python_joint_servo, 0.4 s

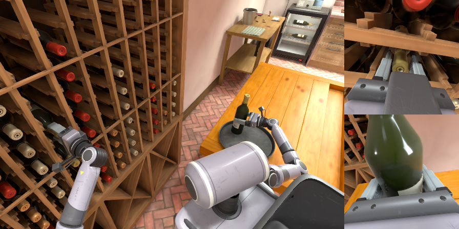R joints -33 59 52 82 -48 53 -70, 414 -621 911, 94 30 -17, 30 -95 0, 79. L joints 108 49 -69 98 28 -77 -33, 595 333 1255, 96 29 -1, -1 0 -100, 44. Torso joints 252. Camera -59 330 1781, 58 -48 -66, -64 -77 0
right.servo_j([-0.573, 1.033, 0.905, 1.424, -0.836, 0.926, -1.222])
right.gripper.move(0.079)
left.servo_j([1.877, 0.861, -1.203, 1.718, 0.490, -1.335, -0.574])
left.gripper.move(0.044)
torso.move(0.252)

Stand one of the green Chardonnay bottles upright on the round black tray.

right.servo_j([-0.581, 1.034, 0.916, 1.432, -0.838, 0.926, -1.215])
right.gripper.move(0.061)
left.servo_j([1.860, 0.831, -1.207, 1.619, 0.471, -1.260, -0.595])
